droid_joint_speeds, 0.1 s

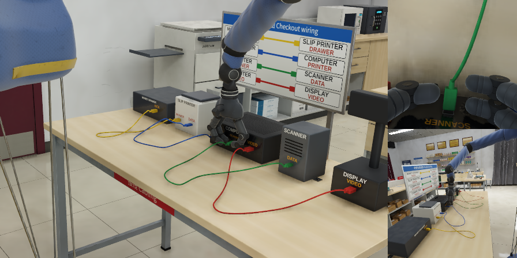R joints 83 34 -117 93 -57 -11 62, 761 -210 838, 6 0 -100, 7 100 0, 30, tips 0 -26 158, 15 25 160, -15 27 160. Torso joints 889. Base. Camera -562 -1204 1426, 72 63 -31, 67 -74 4

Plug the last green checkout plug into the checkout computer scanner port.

[-0.01, 0.01, -0.03, 0.05, 0.06, -0.08, -0.10, 0.81, 0.000, 0.000, 0.000, 0.000, 0.000, 0.000, 0.000, 0.000, 0.000, 0.000, 0.000, 0.000, 0.00]
